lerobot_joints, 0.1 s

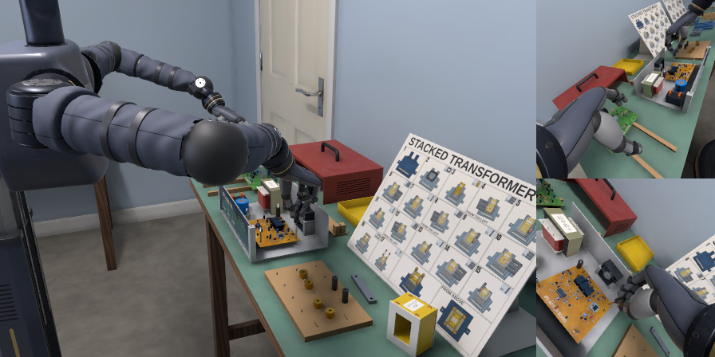R joints 86 43 -102 110 51 -52 56, 544 -109 915, 0 0 -100, 90 43 0, 3, tips 15 36 124, 24 54 125, 6 55 125, -10 42 58, -22 41 53. L joints 95 83 -113 109 124 -33 -24, 467 299 952, -8 -39 -92, -86 50 -14, 86, tips 15 4 124, 24 -97 125, 6 -97 125, -10 -40 66, -22 -39 59. Torso joints 709. Base. Camera 244 -1076 1397, 22 90 -37, 97 -24 -2
{"right_j1.pos": 85.6, "right_j2.pos": 43.3, "right_j3.pos": -102.4, "right_j4.pos": 109.5, "right_j5.pos": 50.6, "right_j6.pos": -51.9, "right_j7.pos": 56.4, "right_grip.pos": 3, "right_thumb_x.pos": 15.0, "right_thumb_y.pos": 36.5, "right_thumb_z.pos": 124.2, "right_index_x.pos": 23.6, "right_index_y.pos": 54.0, "right_index_z.pos": 125.1, "right_middle_x.pos": 6.2, "right_middle_y.pos": 55.0, "right_middle_z.pos": 125.5, "right_ring_x.pos": -10.1, "right_ring_y.pos": 42.1, "right_ring_z.pos": 57.7, "right_little_x.pos": -21.8, "right_little_y.pos": 41.0, "right_little_z.pos": 52.9, "left_j1.pos": 95.2, "left_j2.pos": 83.4, "left_j3.pos": -113.3, "left_j4.pos": 109.0, "left_j5.pos": 124.1, "left_j6.pos": -32.7, "left_j7.pos": -24.0, "left_grip.pos": 89, "left_thumb_x.pos": 14.9, "left_thumb_y.pos": 3.7, "left_thumb_z.pos": 124.0, "left_index_x.pos": 24.0, "left_index_y.pos": -97.2, "left_index_z.pos": 125.4, "left_middle_x.pos": 6.2, "left_middle_y.pos": -97.0, "left_middle_z.pos": 125.3, "left_ring_x.pos": -10.1, "left_ring_y.pos": -40.1, "left_ring_z.pos": 66.1, "left_little_x.pos": -21.7, "left_little_y.pos": -38.8, "left_little_z.pos": 59.2, "t1.pos": 708.6, "forward.pos": 0.0, "left.pos": 0.0, "turn_left.pos": 0.0}

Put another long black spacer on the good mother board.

{"right_j1.pos": 85.4, "right_j2.pos": 42.9, "right_j3.pos": -102.5, "right_j4.pos": 110.5, "right_j5.pos": 47.6, "right_j6.pos": -53.4, "right_j7.pos": 58.0, "right_grip.pos": 0, "right_thumb_x.pos": 15.9, "right_thumb_y.pos": 43.4, "right_thumb_z.pos": 122.1, "right_index_x.pos": 22.6, "right_index_y.pos": 50.1, "right_index_z.pos": 123.7, "right_middle_x.pos": 6.0, "right_middle_y.pos": 51.4, "right_middle_z.pos": 124.0, "right_ring_x.pos": -10.1, "right_ring_y.pos": 42.2, "right_ring_z.pos": 57.3, "right_little_x.pos": -21.1, "right_little_y.pos": 41.0, "right_little_z.pos": 53.9, "left_j1.pos": 95.1, "left_j2.pos": 83.5, "left_j3.pos": -113.3, "left_j4.pos": 109.0, "left_j5.pos": 124.1, "left_j6.pos": -32.7, "left_j7.pos": -24.0, "left_grip.pos": 89, "left_thumb_x.pos": 15.0, "left_thumb_y.pos": 3.9, "left_thumb_z.pos": 123.9, "left_index_x.pos": 23.9, "left_index_y.pos": -96.8, "left_index_z.pos": 125.1, "left_middle_x.pos": 6.2, "left_middle_y.pos": -97.0, "left_middle_z.pos": 125.1, "left_ring_x.pos": -10.2, "left_ring_y.pos": -40.3, "left_ring_z.pos": 65.6, "left_little_x.pos": -21.4, "left_little_y.pos": -38.8, "left_little_z.pos": 59.2, "t1.pos": 708.6, "forward.pos": 0.0, "left.pos": 0.0, "turn_left.pos": 0.0}
